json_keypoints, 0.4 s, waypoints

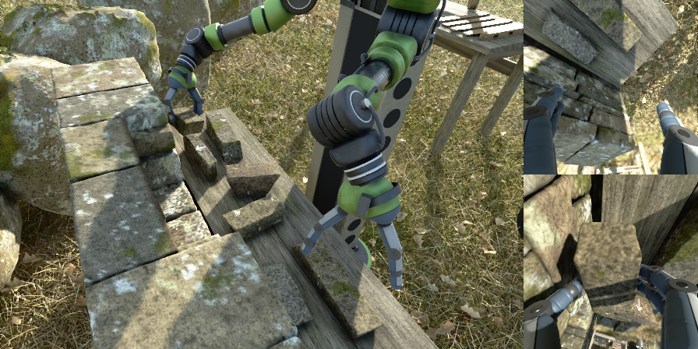R 374 -261 810, 15 38 -91, -95 -21 -24, 63, tips 0 -42 145, 12 39 147, -12 38 147. L 318 466 929, 23 24 -94, -53 85 9, 126, tips 0 75 145, 12 -74 147, -12 -74 147. Base. Camera 620 675 1389, -38 -65 -65, -88 46 5
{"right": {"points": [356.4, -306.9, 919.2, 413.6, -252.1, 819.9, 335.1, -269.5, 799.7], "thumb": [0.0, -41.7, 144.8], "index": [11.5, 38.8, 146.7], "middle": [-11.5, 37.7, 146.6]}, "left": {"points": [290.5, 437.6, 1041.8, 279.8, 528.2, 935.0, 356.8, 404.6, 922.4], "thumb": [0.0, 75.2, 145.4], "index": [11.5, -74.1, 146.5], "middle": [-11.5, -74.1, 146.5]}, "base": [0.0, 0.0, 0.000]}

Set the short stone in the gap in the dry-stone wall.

{"right": {"points": [342.9, -128.6, 922.7, 409.4, -81.2, 828.3, 344.7, -83.8, 806.2], "thumb": [0.0, -11.1, 137.2], "index": [11.5, 13.2, 140.9], "middle": [-11.5, 12.2, 140.5]}, "left": {"points": [290.3, 437.9, 1041.6, 279.8, 528.4, 934.7, 356.7, 404.8, 922.3]}, "base": [0.1, -0.1, 0.000]}
